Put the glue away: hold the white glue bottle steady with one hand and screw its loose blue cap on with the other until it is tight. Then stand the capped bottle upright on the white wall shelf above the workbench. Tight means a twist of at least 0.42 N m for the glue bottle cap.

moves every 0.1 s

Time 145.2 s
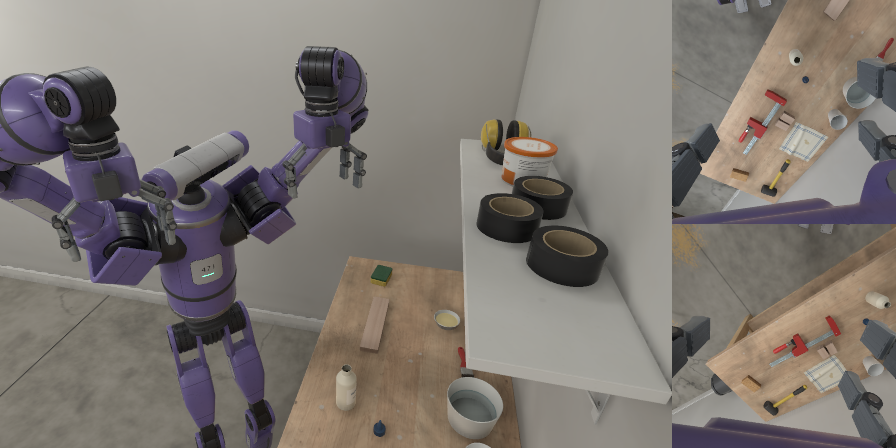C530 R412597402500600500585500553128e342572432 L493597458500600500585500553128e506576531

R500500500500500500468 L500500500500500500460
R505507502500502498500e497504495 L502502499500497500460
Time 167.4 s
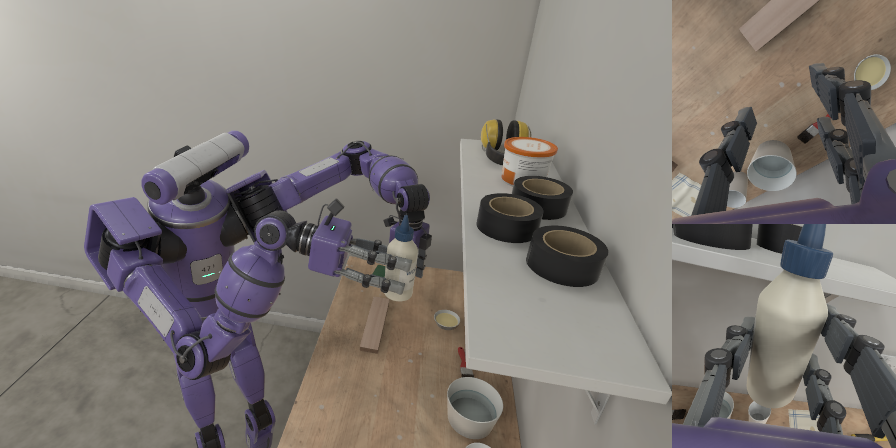C530 R530614416595514474473500404053e427679421 L551688507500600500561500579060e518629584

R506451479499505499500e497442477
R506451479499505500500e495441480
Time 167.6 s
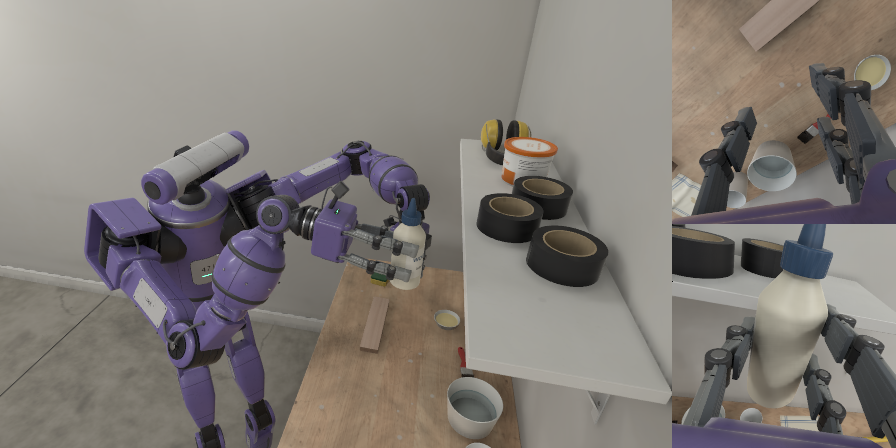C530 R532603411594514470470500405053e427666416 L551688507500600500561500579060e518629584

R506451479500505500500e496443487
R505455479500505500500e499450495
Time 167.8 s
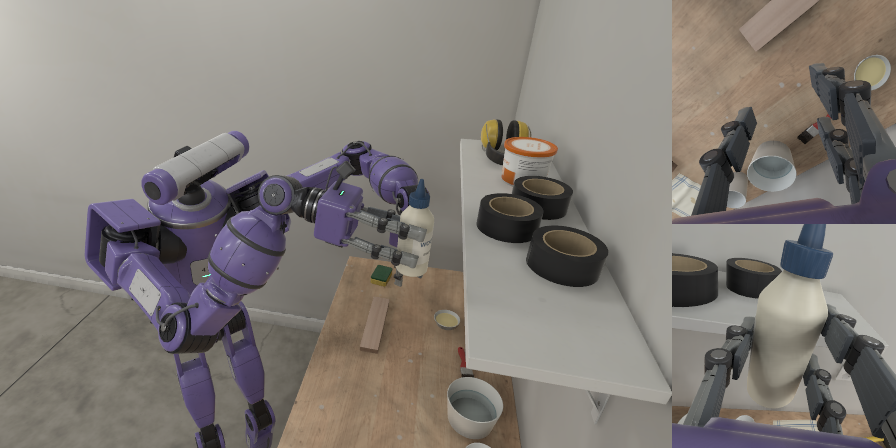C530 R533592407593515467466500406053e426653413 L551688507500600500561500579060e518629584

R504461482499505499500e496456498
R503470486500504499500e495464499
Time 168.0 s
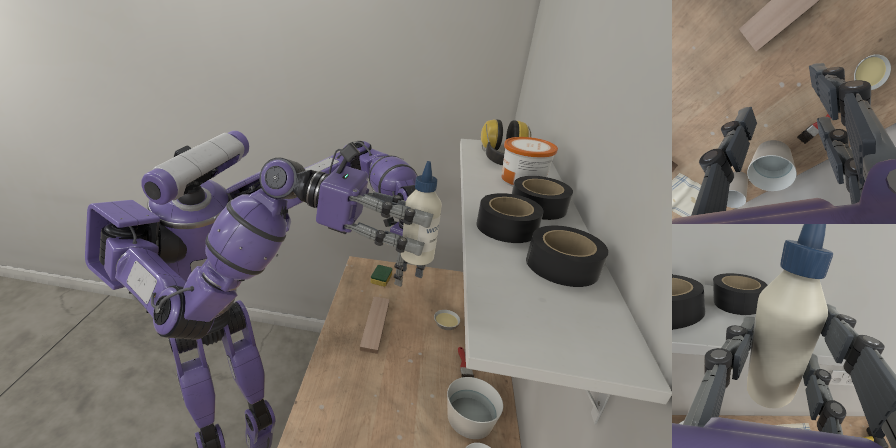C530 R534584403592514463463500407053e426643412 L551688507500600500561500579060e518629584

R501481490500503500500
R501494495
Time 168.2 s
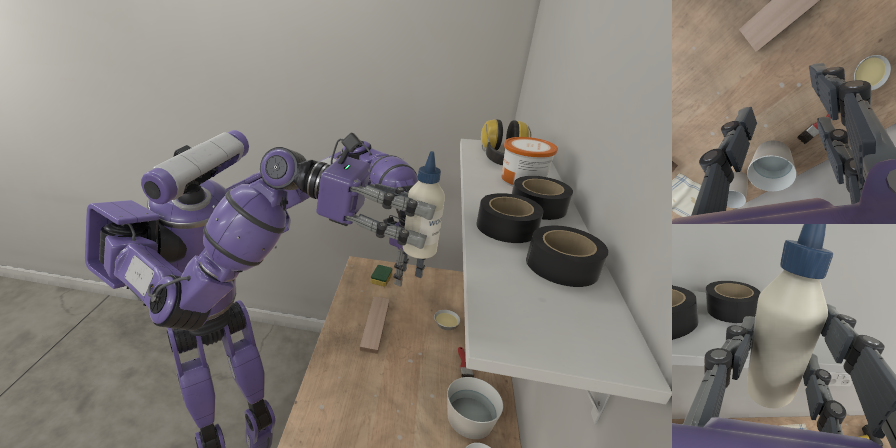C530 R534581402591515462461500408053e425637413 L551688507500600500561500579060e518628584

hold
hold
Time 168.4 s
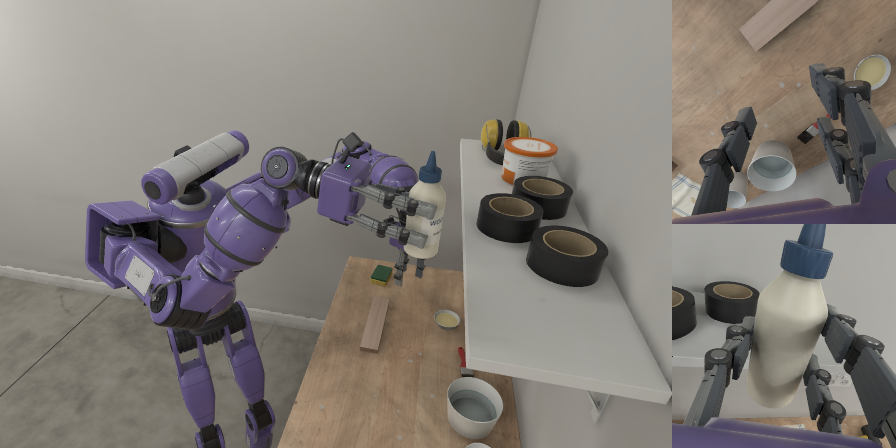C530 R535581401591514461461500408053e425636413 L551688507500600500561500579060e518629584

hold
R512501496
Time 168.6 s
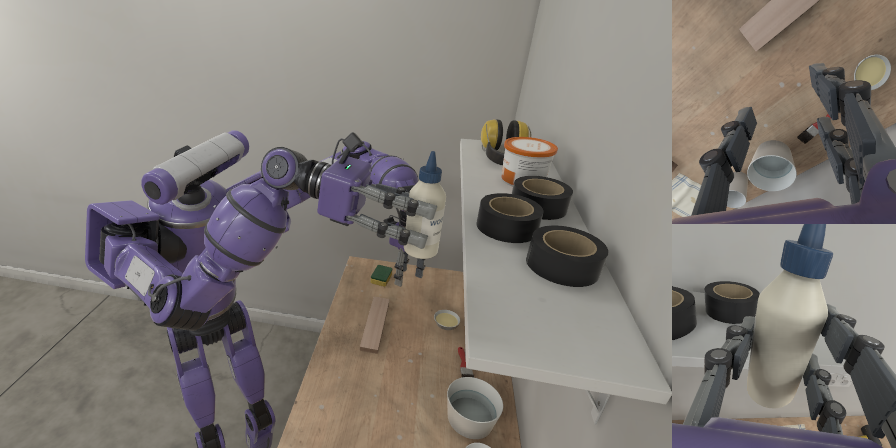C530 R535581401591514461461500408053e426636413 L551688507500600500561500579060e518629584

R526503491
R537505488
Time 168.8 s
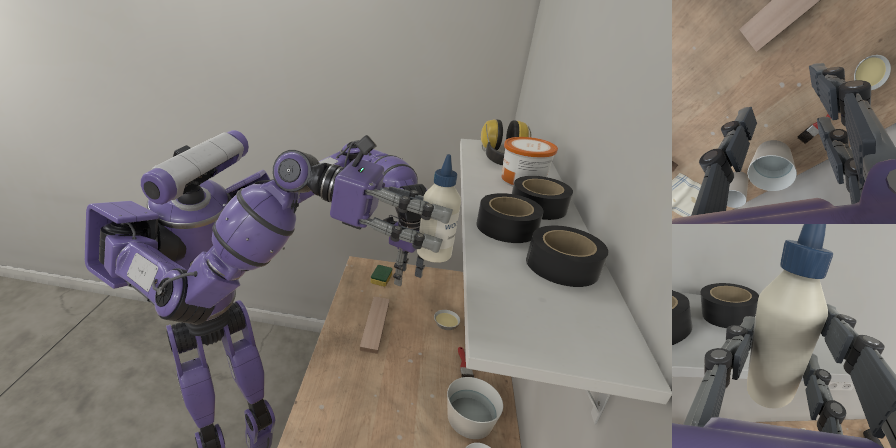C530 R542581399591515462461500408053e428635415 L551688507500600500561500579060e518629584

R541505487
R539505488e513479519
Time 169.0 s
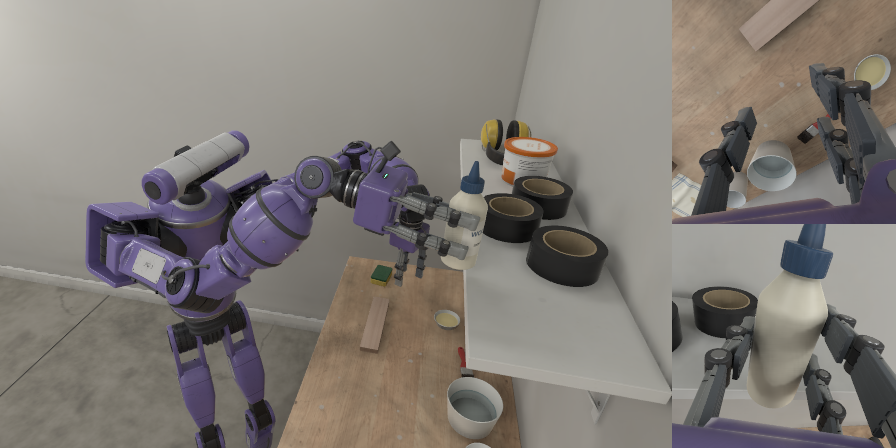C530 R552583396591515462461500408053e431631420 L551688507500600500561500579060e518629584

R535503489e512477522
R528503489
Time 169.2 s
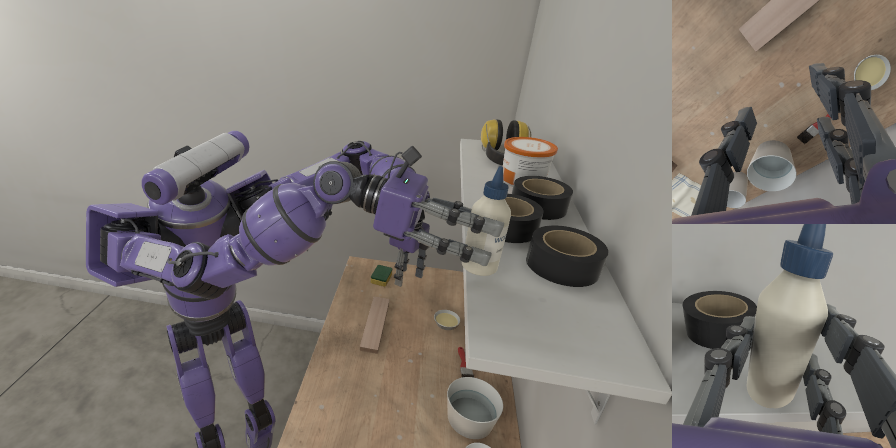C530 R559584394591515462461500408053e434626424 L551688507500600500561500579060e518629584

R523505493
R516509495
